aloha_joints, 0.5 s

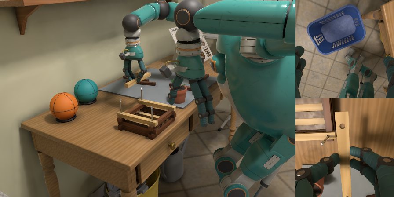R joints 122 44 -84 92 102 -85 102, 504 -28 156, -1 -1 -100, 88 -48 0, 12, tips 0 -15 145, 12 14 146, -12 14 146. L joints 121 128 -85 131 -71 92 -27, 310 424 219, 0 0 -100, 56 -83 0, 126, tips 0 75 145, 12 -74 147, -12 -74 147. Torso joints 396. Base. Camera 359 1049 514, 8 -92 -39, -100 -7 -5
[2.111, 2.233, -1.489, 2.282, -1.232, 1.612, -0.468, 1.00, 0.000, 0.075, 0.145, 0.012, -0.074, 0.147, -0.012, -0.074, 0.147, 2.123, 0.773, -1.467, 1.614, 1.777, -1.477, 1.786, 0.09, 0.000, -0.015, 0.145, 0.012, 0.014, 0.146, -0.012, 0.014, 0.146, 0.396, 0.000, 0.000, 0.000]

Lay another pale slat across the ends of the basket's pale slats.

[2.111, 2.233, -1.489, 2.282, -1.231, 1.612, -0.468, 1.00, 0.000, 0.075, 0.145, 0.012, -0.074, 0.147, -0.012, -0.074, 0.147, 2.174, 0.429, -1.449, 1.174, 1.778, -1.524, 1.711, 0.00, 0.000, 0.008, 0.134, 0.012, -0.003, 0.139, -0.012, -0.004, 0.139, 0.395, 0.000, 0.000, 0.000]
